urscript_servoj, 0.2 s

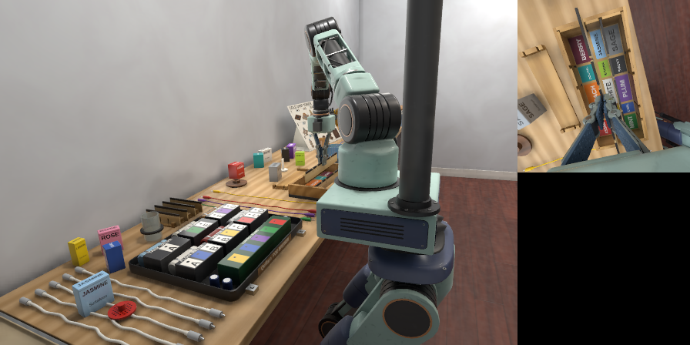R joints 52 51 -17 75 16 56 23, 311 -537 869, 0 -1 -100, -100 8 0, 3. Torso joints 343. Base. Camera -122 798 1235, 46 -84 -28, -88 -46 -7
servoj([0.9042, 0.8973, -0.3045, 1.3092, 0.2805, 0.9712, 0.3958])
rq_move(250)
set_torso([0.343])
set_base([0.000, 0.000, 0.0000])

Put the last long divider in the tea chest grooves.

servoj([0.9159, 0.9200, -0.2944, 1.3083, 0.2948, 0.9524, 0.3911])
rq_move(255)
set_base([0.000, 0.000, -0.0005])
